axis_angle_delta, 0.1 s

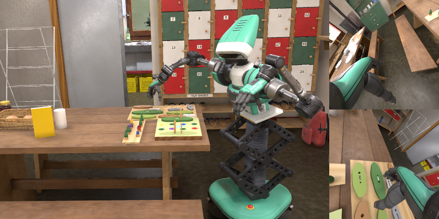R 527 -360 132, 1 0 -100, 51 -86 1, 80, tips 15 -1 124, 21 94 125, 4 94 125, -13 94 122, -28 95 107. L 374 544 285, -1 0 -100, -100 0 1, 96, tips 15 12 123, 21 -106 124, 4 -106 125, -13 -107 122, -28 -104 102. Base. Camera 1088 1705 693, -28 -92 -29, -95 30 -3

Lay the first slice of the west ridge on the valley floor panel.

right position: 1.0 -1.9 -0.8; rotation: 0.00 0.00 -1.00 14.0; gripper: 8.0; thumb: 0.0 0.0 0.0; index: 0.0 0.0 0.0; middle: 0.0 0.0 0.0; ring: 0.0 0.0 0.0; little: 0.0 0.1 0.0
left position: 0.0 0.0 0.0
